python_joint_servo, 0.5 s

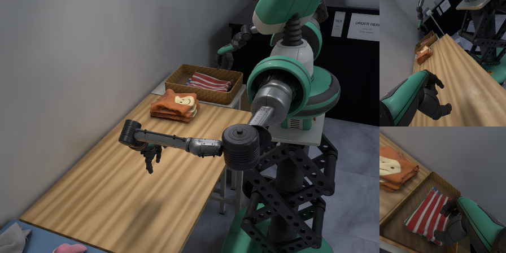R joints 57 107 -72 116 75 -34 26, 407 -472 149, 0 0 -100, 100 -7 0, 42, tips 15 18 125, 21 76 126, 4 76 125, -13 76 122, -27 79 110. L joints 29 85 -29 93 122 -82 -87, 393 402 172, 0 0 -100, -3 100 0, 27, tips 15 -18 124, 15 -76 125, 7 -44 74, -10 -40 66, -22 -39 59. Torso joints 281. Base. Camera -97 1294 978, 31 -78 -55, -93 -35 -3
right.servo_j([0.993, 1.862, -1.259, 2.028, 1.305, -0.586, 0.453])
right.gripper.move(0.042)
right.move_thumb(0.015, 0.018, 0.125)
right.move_index(0.021, 0.076, 0.126)
right.move_middle(0.004, 0.076, 0.125)
right.move_ring(-0.013, 0.076, 0.122)
right.move_little(-0.027, 0.079, 0.110)
left.servo_j([0.511, 1.482, -0.510, 1.626, 2.136, -1.427, -1.518])
left.gripper.move(0.027)
left.move_thumb(0.015, -0.018, 0.124)
left.move_index(0.015, -0.076, 0.125)
left.move_middle(0.007, -0.044, 0.074)
left.move_ring(-0.010, -0.040, 0.066)
left.move_little(-0.022, -0.039, 0.059)
torso.move(0.281)
base.move(0.000, 0.000, 0.000)

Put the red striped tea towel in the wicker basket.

right.servo_j([1.020, 1.907, -1.193, 2.094, 1.351, -0.667, 0.457])
right.gripper.move(0.080)
right.move_thumb(0.015, -0.001, 0.125)
right.move_index(0.021, 0.095, 0.126)
right.move_middle(0.004, 0.095, 0.126)
right.move_ring(-0.013, 0.095, 0.122)
right.move_little(-0.028, 0.095, 0.107)
left.servo_j([0.489, 1.577, -0.509, 1.677, 2.219, -1.401, -1.531])
left.gripper.move(0.054)
left.move_thumb(0.015, 0.000, 0.124)
left.move_index(0.015, -0.095, 0.125)
left.move_middle(0.007, -0.044, 0.073)
left.move_little(-0.021, -0.039, 0.060)
